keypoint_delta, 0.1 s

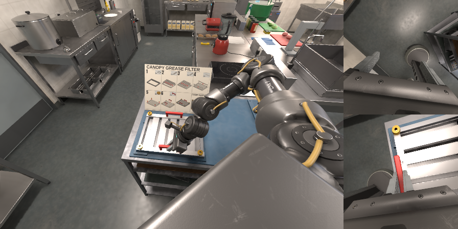R -10 595 322, -50 87 6, 11 0 99, 13. L -600 374 -51, 0 100 0, 82 0 57, 110. Base. Head -35 48. Camera 698, 0 74 67, 100 0 0

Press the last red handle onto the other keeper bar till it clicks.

R497509498502499512499499486 L502499500499500500499500500 B500500500
